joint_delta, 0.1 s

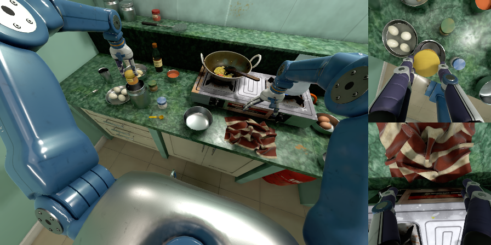R joints 124 0 67 0 -56 -90, 659 -225 941, 0 0 -100, 0 100 0, 126, tips 0 -75 146, 12 74 147, -12 74 147. L joints 145 32 73 -32 -60 103, 609 481 1058, 13 10 -99, 35 -94 -5, 48, tips 0 27 157, 12 -40 157, -12 -38 158. Torso joints 717. Camera 145 23 1465, 51 18 -84, 32 -95 -1

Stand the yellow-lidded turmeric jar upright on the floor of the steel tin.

R499500499500499500500 L495502505498509503485t500415450i500566482m500563482
